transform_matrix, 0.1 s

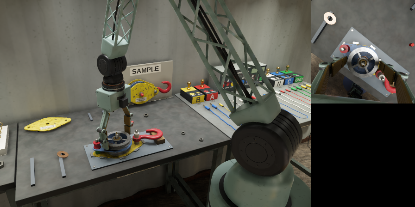R 281 -540 68, 0 0 -100, -86 -50 0, 132. Camera 520 376 694, -38 -82 -44, -91 42 1
matrix: 0.502 -0.865 0.000 0.281 -0.865 -0.502 -0.001 -0.540 0.001 0.000 -1.000 0.068; gripper: 0.132

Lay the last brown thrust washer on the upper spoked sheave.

matrix: 0.517 -0.856 0.006 0.285 -0.856 -0.517 -0.001 -0.541 0.004 -0.005 -1.000 0.096
